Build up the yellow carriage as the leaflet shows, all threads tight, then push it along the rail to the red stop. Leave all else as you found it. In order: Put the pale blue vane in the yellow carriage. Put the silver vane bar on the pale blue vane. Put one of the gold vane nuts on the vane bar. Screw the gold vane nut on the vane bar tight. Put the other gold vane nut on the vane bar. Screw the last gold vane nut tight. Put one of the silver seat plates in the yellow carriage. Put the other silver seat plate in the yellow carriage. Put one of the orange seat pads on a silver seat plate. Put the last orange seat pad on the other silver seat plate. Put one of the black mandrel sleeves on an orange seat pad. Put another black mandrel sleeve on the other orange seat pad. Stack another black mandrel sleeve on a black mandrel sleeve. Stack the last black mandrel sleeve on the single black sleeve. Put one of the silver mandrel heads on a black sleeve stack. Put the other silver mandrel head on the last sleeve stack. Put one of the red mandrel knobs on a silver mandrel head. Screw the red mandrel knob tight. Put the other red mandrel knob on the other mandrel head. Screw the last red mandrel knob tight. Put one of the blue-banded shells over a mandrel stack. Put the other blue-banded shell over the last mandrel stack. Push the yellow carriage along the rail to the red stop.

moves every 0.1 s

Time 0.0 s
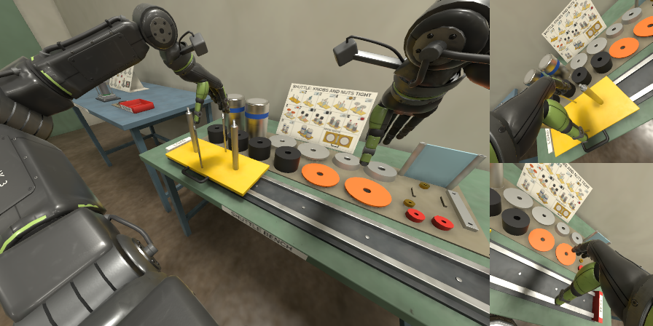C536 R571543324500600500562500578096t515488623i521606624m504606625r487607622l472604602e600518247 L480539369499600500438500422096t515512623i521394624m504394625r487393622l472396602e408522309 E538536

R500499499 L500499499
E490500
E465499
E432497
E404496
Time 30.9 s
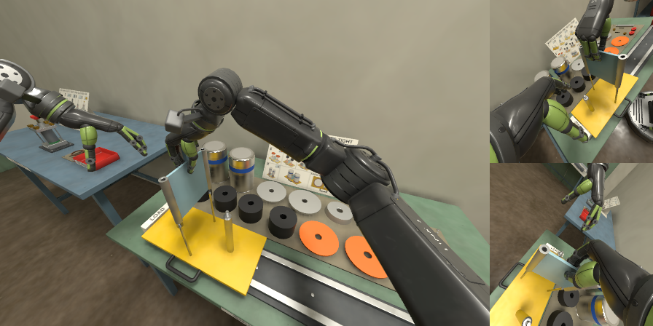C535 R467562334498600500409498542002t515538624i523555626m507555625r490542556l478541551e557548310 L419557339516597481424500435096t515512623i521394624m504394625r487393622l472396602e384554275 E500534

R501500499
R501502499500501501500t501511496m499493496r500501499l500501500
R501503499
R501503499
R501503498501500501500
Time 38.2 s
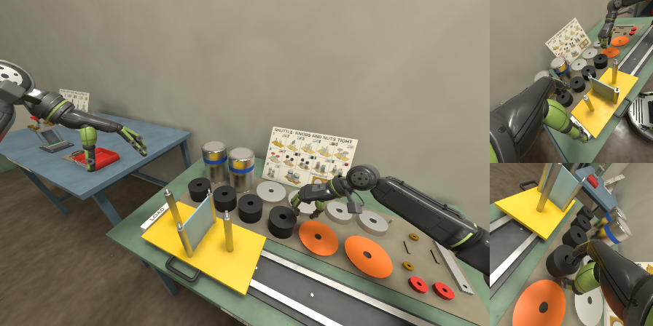C535 R559618341498600500409498541032t515523624i523571625m506570625r490541566l479539559e624577272 L419557339516597482424500435096t515512623i521394624m504394625r487393622l472396602e383555275 E500534

R552514503
R551514503
R551514503
R552514503500500499500
R551514503
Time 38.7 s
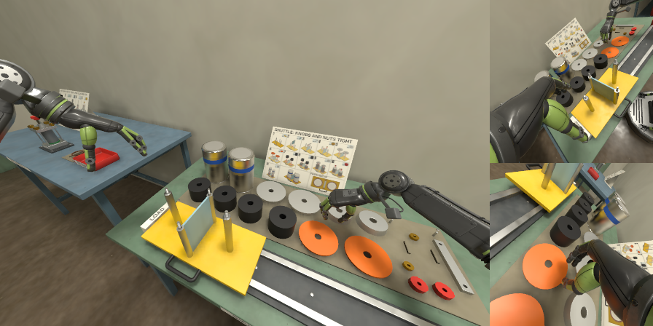C535 R588626343499600500408499540032t515523624i523571625m506570625r490541566l479539559e628576264 L419557339516597482424500435096t515512623i521394624m504394625r487393622l472396602e383554275 E500534

R550513503500499499500
R545512502
R539510502e497500506
R530508501500500499500e497499506
R520505501e497499506
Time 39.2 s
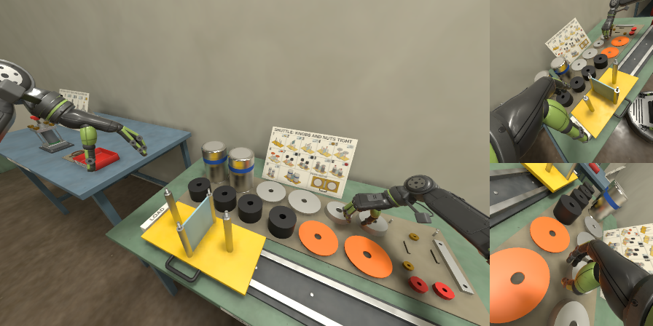C535 R611632345499600500408499539032t515523624i523571625m506570625r490541566l479539559e627577266 L419557339516597482424500435096t515512623i521394624m504394625r487393622l472396602e383554275 E500534

R510502500
hold
R500499499
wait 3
R499499499
R498499499
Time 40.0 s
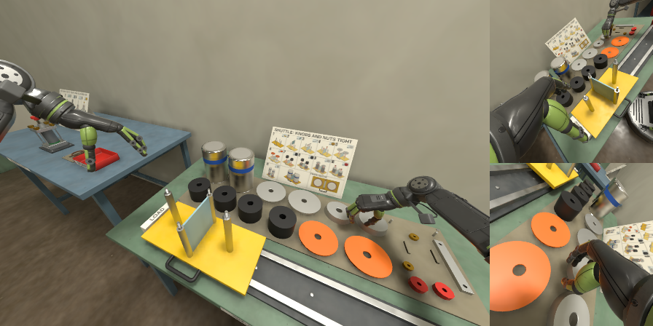C535 R613633345500600500408500539032t515523624i523571625m506570625r490541566l479539559e627577266 L419557339516597481424500435096t515512623i521394624m504394625r487393622l472396602e383555275 E500534

hold
hold
hold
B499497500
B495490500
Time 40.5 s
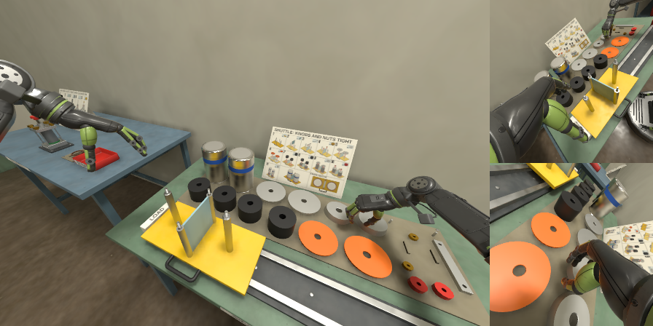C535 R614633345500600500408500539032t515523624i523571625m506570625r490541566l479539559e627577266 L419558339516597481424500435096t515512623i521394624m504394625r487393622l472396602e384554275 E500534

R501499499 B491480500
B486469501
B481460501
B478453500
B476447500
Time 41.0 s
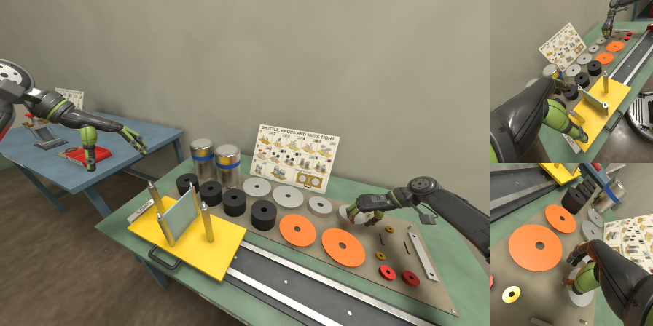C535 R614633345500600500408500539032t515523624i523571625m506570625r490541566l479539559e624577267 L419557338516597482424500435096t515512623i521394624m504394625r487393622l472396602e381554276 E500534

B474443501
B473441501
B474442501
B475445501
B476449501
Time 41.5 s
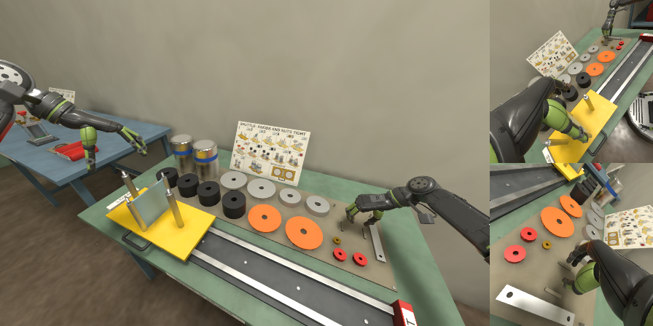C534 R613633345500600500408500539032t515523624i523571625m506570625r490541566l479539559e623577268 L418557339516597482424500435096t515512623i521394624m504394625r487393622l472396602e380555277 E500534

B479455501
B483463500
B488473500
B492483500
hold
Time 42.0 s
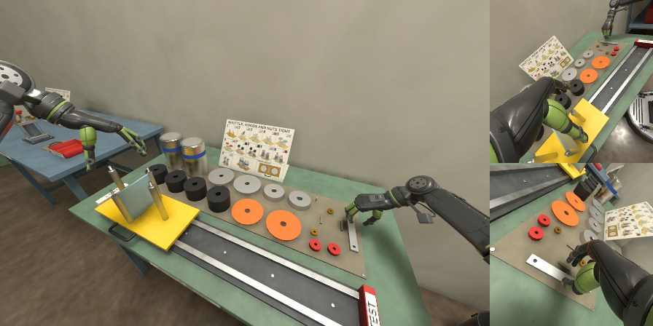C534 R612634346500600500408500539032t515523624i523571625m506570625r490541566l479539559e625577267 L418557339516597482424500435096t515512623i521394624m504394625r487393622l472396602e381555276 E500534

hold
hold
hold
hold
hold
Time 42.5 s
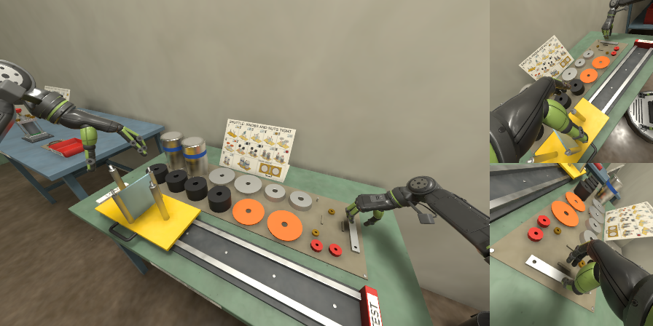C535 R613633345500600500408500539032t515523624i523571625m506570625r490541566l479539559e627577266 L419557339516597481424500435096t515512623i521394624m504394625r487393622l472396602e383555275 E500534

hold
hold
hold
hold
R500508499
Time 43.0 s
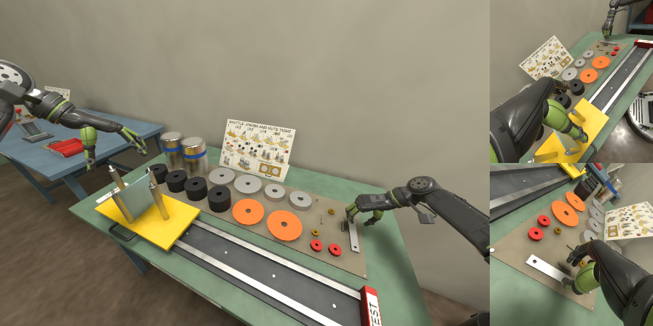C535 R613634345500600500408500539032t515523624i523571625m506570625r490541566l479539559e627577266 L419557339516597481424500435096t515512623i521394624m504394625r487393622l472396602e383555275 E500534

R501518499
R500523499
R500523499
R500521499
R500517499
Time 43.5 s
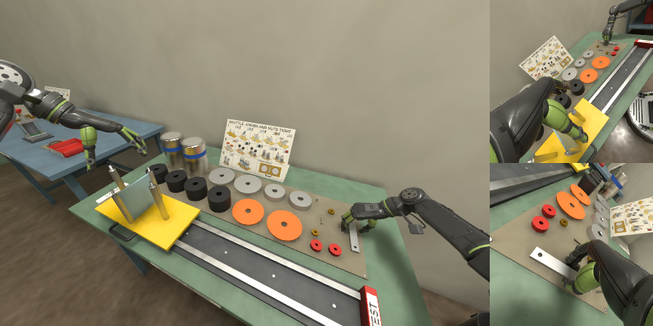C535 R613646345500600500408500539032t515523624i523571625m506570625r490541566l479539559e624582268 L419557339516597481424500435096t515512623i521394624m504394625r487393622l472396602e383555275 E500534

R500510499
R499503499
hold
R500499499
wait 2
Rt500506500i500495500m500495500
Rt500504499i500497500m500499500
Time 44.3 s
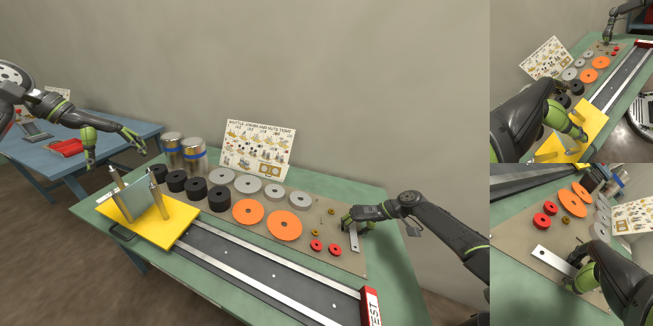C535 R614648345500600500408500539028t515525624i523568625m506568625r490541566l479539559e623583269 L419557339516597482424500435096t515512623i521394624m504394625r487393622l472396602e383555275 E500534

Rt501515497i500493499m500493498r500500498l500500499
Rt502525492i499489497m500488496r500500497l501500497
Rt503526491i499487496m500487495
Ri498487496m500487495r500500497
Rt502525491i498486496m499487495r500500497l501500498
Rl500500498
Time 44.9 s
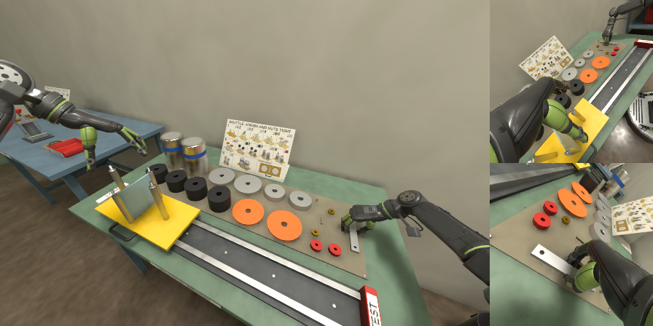C535 R613648345500600500408500539020t515530624i523566625m507566625r490540562l479539556e623583269 L419557339516597481424500435096t515512623i521394624m504394625r487393622l472396602e383555275 E500534

Rr500500497l500500498
R500497499i499487496l500500498
R500489499r500501497l500501498
R498479499
R490472498
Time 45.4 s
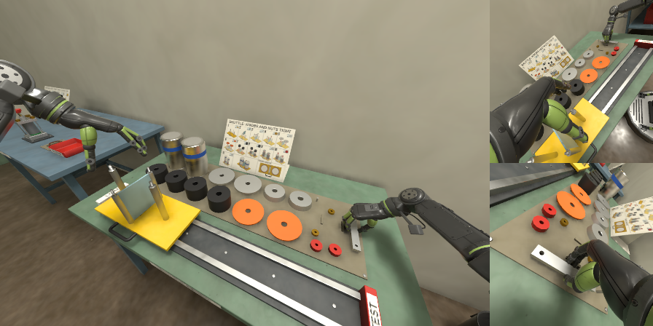C535 R613644345500600500408500539020t515530624i524565625m506566625r491541558l479540553e624582267 L419557339516597481424500435096t515512623i521394624m504394625r487393622l472396602e383555275 E500534

R481470497r499501498l500501499
R468473496
R458476496e506490493
R453478495t503526490r500501499l500501499
R452477495
